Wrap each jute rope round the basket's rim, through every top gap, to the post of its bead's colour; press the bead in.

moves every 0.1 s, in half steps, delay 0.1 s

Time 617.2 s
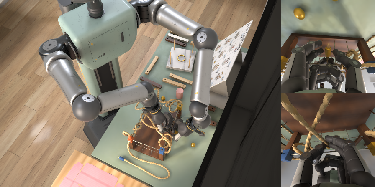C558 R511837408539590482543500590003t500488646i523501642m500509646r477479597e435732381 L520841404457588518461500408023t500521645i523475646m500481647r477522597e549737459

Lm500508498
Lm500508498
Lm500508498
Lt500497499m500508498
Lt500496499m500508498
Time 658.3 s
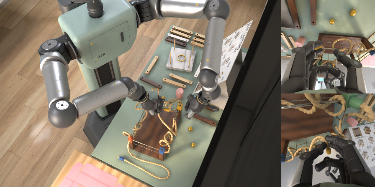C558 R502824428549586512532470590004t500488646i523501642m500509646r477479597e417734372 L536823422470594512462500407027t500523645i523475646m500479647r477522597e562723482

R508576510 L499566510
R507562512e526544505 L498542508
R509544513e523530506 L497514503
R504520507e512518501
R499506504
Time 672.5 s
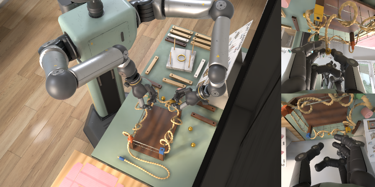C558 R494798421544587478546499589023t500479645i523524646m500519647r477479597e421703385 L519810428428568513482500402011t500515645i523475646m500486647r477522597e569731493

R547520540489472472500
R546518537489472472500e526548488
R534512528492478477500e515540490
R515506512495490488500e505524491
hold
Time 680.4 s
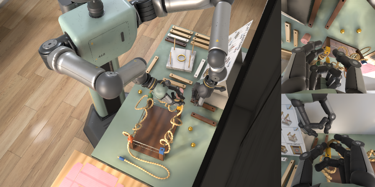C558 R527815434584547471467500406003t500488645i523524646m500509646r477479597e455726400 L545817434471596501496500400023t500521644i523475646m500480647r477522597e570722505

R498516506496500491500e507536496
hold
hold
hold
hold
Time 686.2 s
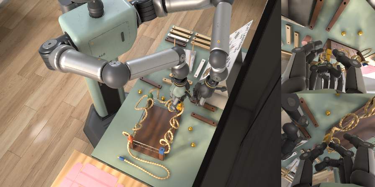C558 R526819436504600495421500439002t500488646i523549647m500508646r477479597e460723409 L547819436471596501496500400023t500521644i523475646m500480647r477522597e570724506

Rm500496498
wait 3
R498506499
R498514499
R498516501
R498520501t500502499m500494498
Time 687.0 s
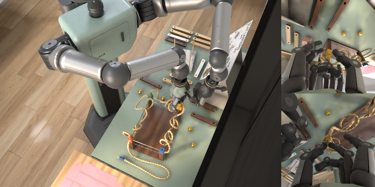C558 R526820436504600495421500439001t500489645i523549647m500508645r477479597e461724409 L547819436471596501496500400023t500521644i523475646m500480647r477522597e570724506

Rt500504499m500490498
Rt500507498m500485496
Rt500509497m500485495
Rt500512496m500483493
R501510498t500514495m500481491
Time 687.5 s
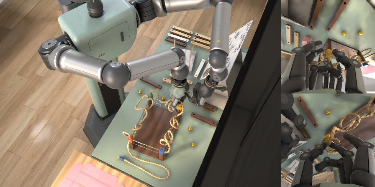C558 R526822436504600495421500439004t500488646i523549647m500509646r477479597e461724409 L547819436471596501496500400023t500521644i523475646m500480647r477522597e570724506

R501514498
R501520496
Rt500504498m500492496
Rt500505497m500487494
Rt500507497m500483492
R501518496t500509497m500483493
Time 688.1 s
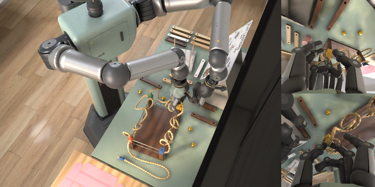C558 R526822436505600495421500439004t500488645i523549647m500510645r477479597e461725409 L547819436471596501496500400023t500521644i523475646m500480647r477522597e570724506

Rt500511497m500484494
Rt500513497m500485495
hold
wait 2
R499516496
R499510496
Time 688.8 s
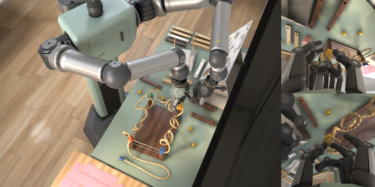C558 R527822436505600495421500439004t500490646i523549647m500511646r477479597e461725409 L547819436471596501496500400023t500521644i523475646m500480647r477522597e570724505

R499500496
R499492496
R499486496
R497486497t500501498m500489496
Rt500499497m500485493
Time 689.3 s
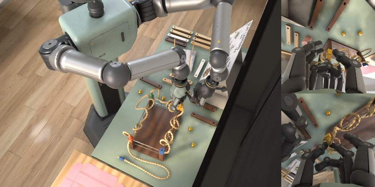C558 R527820436504600495421500439000t500492646i523549647m500508646r477479597e461724409 L547819436471596501496500400023t500521644i523475646m500480647r477522597e570724506

Rt500497497m500484492
Rt500499499m500485492
Rt500502500m500496497
Rm500501500
Rt500504500m500503501
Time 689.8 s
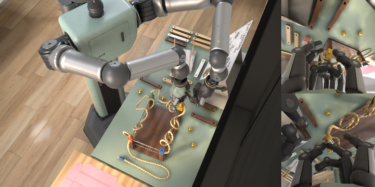C558 R527820436504600495421500439000t500487645i523549647m500501643r477479597e461723409 L547819436471596501496500400023t500521644i523475646m500480647r477522597e570724506

Rm500502501
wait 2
Rt500499500m500504503
Rt500490500m500514503
Rm500513502
Rm500511501
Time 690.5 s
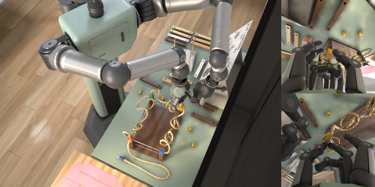C558 R527820436504600495421500439003t500487645i523549647m500508646r477479597e461723409 L547819436471596501496500400023t500521644i523475646m500480647r477522597e570724506

R498498501m500506500
hold
hold
hold
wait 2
R499510498
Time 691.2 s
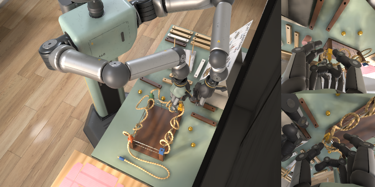C558 R527820436504600495421500439023t500479645i523549647m500520647r477479597e461723409 L547819436471596501496500400023t500521644i523475646m500480647r477522597e570724506

R499520498500502500500
R499524498
R499522496500502500500
R499514498
hold
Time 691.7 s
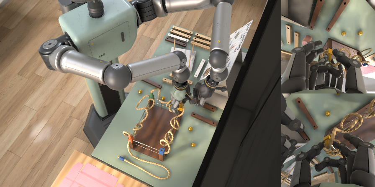C558 R527825435504600495420500440023t500479645i523549647m500520647r477479597e462726409 L547819436471596501496500400023t500521644i523475646m500480647r477522597e570724506

R496498501
hold
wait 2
Rt500505500m500486498
hold
Rt500504500m500487498
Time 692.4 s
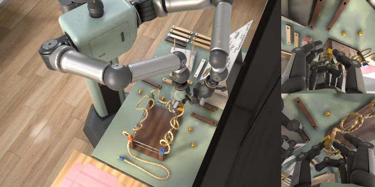C558 R527825435504600495420500440020t500480645i523549647m500518647r477479597e462727409 L547819436471596501496500400023t500521644i523475646m500480647r477522597e570724506

Rt500503500m500487497
Rt500504499m500485495
Rt500506498
Rt500508497
Rt500510496
Rt500512495
Rt500513495
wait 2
R498494501
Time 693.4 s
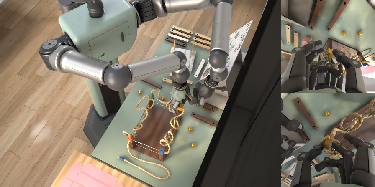C558 R527825435504600495420500440010t500483645i523549647m500511647r477479597e462727409 L547819436471596501496500400023t500521644i523475646m500480647r477522597e570724506

R498490501
hold
hold
hold
hold
Rt500492500m500510500
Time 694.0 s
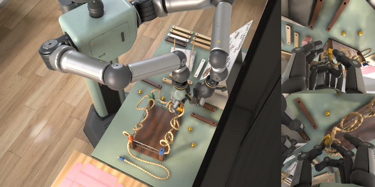C558 R527824435504600495420500440009t500485645i523549647m500511648r477479597e462726409 L547819436471596501496500400023t500521644i523475646m500480647r477522597e570724506

Rt500488500
Rt500484499m500509498
Rt500492500m500507500
Rt500501500m500501499
Rt500506500m500499500
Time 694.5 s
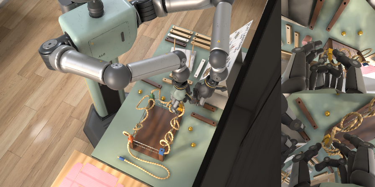C558 R527824435504600495420500440031t500472644i523549647m500521647r477479597e461726409 L547819436471596501496500400023t500521644i523475646m500480647r477522597e570724506

hold
Rt500504500
hold
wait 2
R498464501 L501458504
R498430501 L506418510
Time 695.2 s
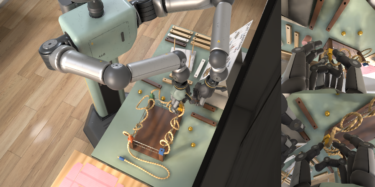C558 R527824435504600495420500440023t500479644i523549647m500520647r477479597e461726409 L547819436471596501496500400023t500521644i523475646m500480647r477522597e570724506

R496416501e487446511 L505398512
R490424497498506499500e484440514 L503406513500498500500
R468446479500530500500e471446494 L497436510502488501500
R443472459502554501500e458466466 L490468508502478501500
R429484447502566499500e449474453 L484484504501472502500
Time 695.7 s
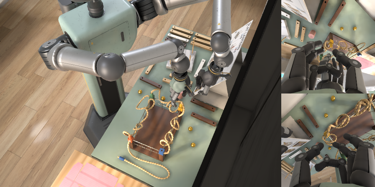C558 R524806433504600494415500448023t500479644i523549647m500520647r477479597e456712409 L549798439471596500500500400023t500521644i523475646m500480647r477522597e569715512

R424486446502572499500e445476452 L482484503499472502500
R425486450502572501500e445476458 L478484504499472502500
R425486450502572501500e445480460 L472486505499470502500
R426490451500570500500e443488459 L459488499500472500500
R427492449500572500500e439484465 L444490491500472500500
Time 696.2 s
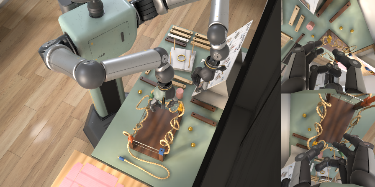C558 R505803419500600494401501511023t500479644i523549647m500520647r477479597e440705396 L544794439470595492526500404023t500521644i523475646m500480647r477522597e570717520

R425496448502572501500e437490464 L428492484499472502500
R425498448502572501500e434502459 L417494479499470502500
R425500448502572501500e433508459 L411494478499470502500
R426500446500570500500e431494473 L411496478499472502500
R429500449500570500500e430494477 L410496479499472502500
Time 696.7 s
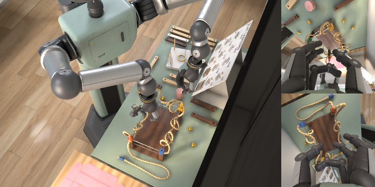C558 R484802403496600497434500575023t500479644i523549647m500520647r477479597e417703384 L523792434474595483554500416023t500521644i523475646m500480647r477522597e569716515

R430500452501572498500e429508472 L412496480499470502500
R430502452501572498500e427518472 L414498481498470501500
R432506452500570500500e430520475 L417500479498470501500
R435506451500570500500e431520479 L418500482499470502500
R438508454500568500500e435512486 L422500483499472504500
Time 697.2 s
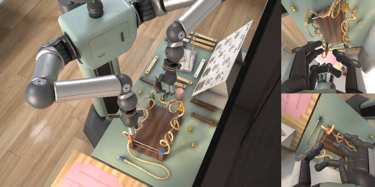C558 R467803391496600499488500599023t500479644i523549647m500520647r477479597e401705378 L502792429478595476573499431023t500521644i523475646m500480647r477522597e566712502

R441522457501558498500e442516490 L435500486499476502500
R449536461500544500500 L451498491499482502500
R454556464500530500500 L466500495499488502500
R463564469500518500500 L480500497500492500500
R478546483
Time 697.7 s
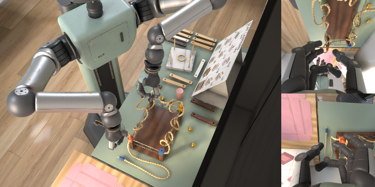C558 R451813378497600502537500593023t500479644i523549647m500520647r477479597e384714374 L486792425482594471585500448023t500521644i523475646m500480647r477522597e557707487

R493516496498502499500
L501498504
hold
hold
hold
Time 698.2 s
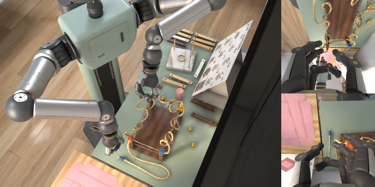C558 R449817377497600501540500592023t500479644i523549647m500520647r477479597e383716373 L485792425483594471586500448023t500521644i523475646m500480647r477522597e557707486

hold
R501496502
hold
hold
hold
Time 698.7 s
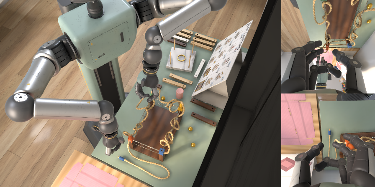C558 R449817377497600501539500592023t500479644i523549647m500520647r477479597e384716373 L485792424483594471586500448023t500521644i523475646m500480647r477522597e557707486

hold
R498498501 L498498499
R492498498500502500500 L495498496498502499500 B499501503
R485500494 L490500491498504499500e492496490 B498503507
R478498490500504500500 L485500486500504500500 B497504510
R472496488500506500500 L481498480500504500500 B496505513
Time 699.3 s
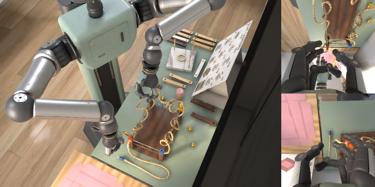C558 R449817376497600501539500592023t500479644i523549647m500520647r477479597e383716374 L485792424483594471585500448023t500521644i523475646m500480647r477522597e556706487

R467498483500506500500 L476498475499506502500 B495507516
R462500479500508500500e468502504 L473498472499508502500 B494508518
R460498479500508500500 L473498470500508500500 B494508520
R456498478500508500500 L472498467498508499500 B493508521
R453498477499508502500 L468498464498508499500 B493509522
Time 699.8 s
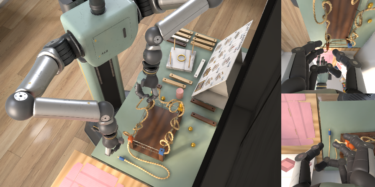C558 R450817376497600502539499592023t500479644i523549647m500520647r477479597e382718376 L485792424482594471586500448023t500521644i523475646m500480647r477522597e553706491

R453498477498508501500 L468498464500508500500 B493509522
R454498477498510499500 L470498465500510500500 B494509522
R456498478500510500500 L472498467500508500500e474498466 B494508521
R460498479500508500500 L471498469498508499500e476496468 B494508519
R464498480500506500500 L474498472498508501500e479500471 B494507517
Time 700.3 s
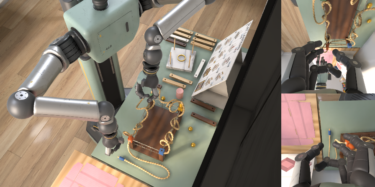C558 R449817376497600501540500592023t500479644i523549647m500520647r477479597e382721379 L485792424483594471586500448023t500521644i523475646m500480647r477522597e550706495

R469498485499506502500 L479498478499506502500 B495506515
R474498489499504502500 L484500483500504500500 B496505513
R482498491500504500500 L487500486 B497504510
R489498495 L492498492500502500500 B499503506
R494498498
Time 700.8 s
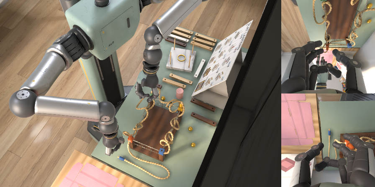C558 R449817377497600502539500592023t500479644i523549647m500520647r477479597e382723381 L485792424483594471586500449023t500521644i523475646m500480647r477522597e546705499

L499498502
hold
hold
hold
hold
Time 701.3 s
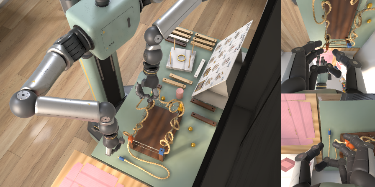C558 R450817376497600502539500592023t500479644i523549647m500520647r477479597e382723381 L486792424482594471586500448023t500521644i523475646m500480647r477522597e546705499

Ri500496500
Ri500481500
hold
Ri500483499
Ri500489499
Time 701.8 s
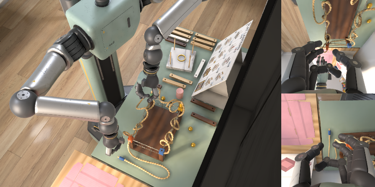C558 R450817376497600502539500592023t500479644i523531647m500520647r477479597e382723381 L486792424482594471586500448023t500521644i523475646m500480647r477522597e546705499

Ri500493500
hold
hold
hold
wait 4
R507548506500504500500 L473514530498500501500
